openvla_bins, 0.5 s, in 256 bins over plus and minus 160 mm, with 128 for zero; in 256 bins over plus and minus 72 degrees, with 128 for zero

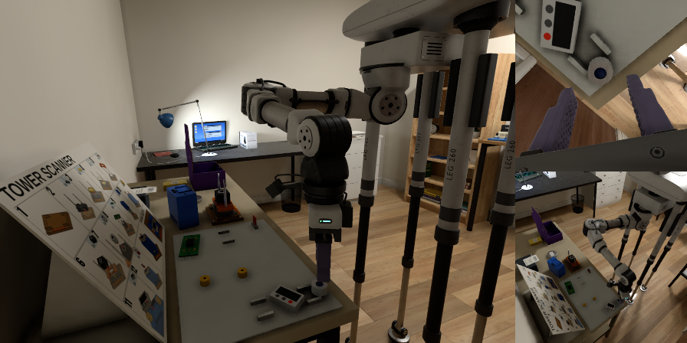R 114 162 460, 5 97 24, 18 -24 95, 49. Base. Camera 1160, -3 -97 -24

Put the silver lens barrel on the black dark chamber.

126 154 135 128 128 128 98 128 128 128
